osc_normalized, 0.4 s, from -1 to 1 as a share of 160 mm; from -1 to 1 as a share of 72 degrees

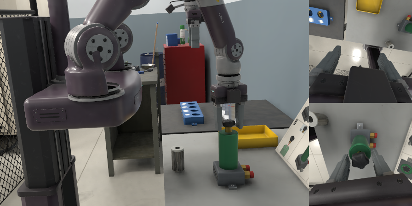R 407 2 177, 0 1 -100, 98 19 0, 54. L 342 334 396, 0 0 -100, 0 -100 0, 94. Base. Camera 217 -947 496, -3 97 -24, 100 1 -6

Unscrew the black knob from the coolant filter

[0.002, -0.002, 0.001, -0.001, 0.002, -0.140, 0.53, 0.000, 0.000, 0.000, 0.000, 0.000, 0.000, -1.00, 0.000, 0.000, 0.000]
